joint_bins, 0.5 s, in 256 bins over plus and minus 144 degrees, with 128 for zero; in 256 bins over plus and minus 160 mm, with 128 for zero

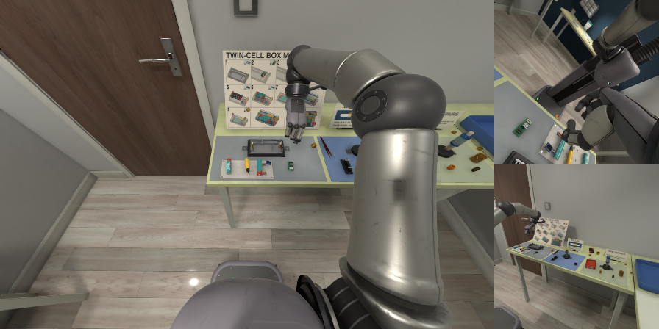R joints 129 8 20 58 -9 -112 -162, 482 -137 160, -5 0 -100, -100 8 5, 10, tips 14 23 90, 15 55 92, 5 36 62, -9 34 55. Torso joints 663. Base. Camera 124 0 524, 58 1 -82, 1 -100 0

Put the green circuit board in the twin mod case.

128 128 128 128 128 128 128 32 128 128 128 128 128 128 128 128 128 128 128 128 90 128 128 128
